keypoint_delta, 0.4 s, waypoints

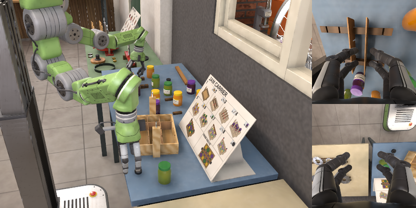R -86 600 738, 0 100 0, -23 0 97, 66, tips 18 -41 147, 18 41 147, -18 41 147, -18 -41 147. L -135 764 1788, -16 99 -5, 96 17 24, 27, tips 19 21 147, 18 -22 146, -18 -21 147, -18 21 147. Base. Camera 841, 0 48 88, 100 1 0

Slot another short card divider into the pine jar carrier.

R500500500499500505501500496t500500500i500500500m500500500r500500500 L500524499488498498510502503t500493500i500506500m500508500r500492500 B500500500
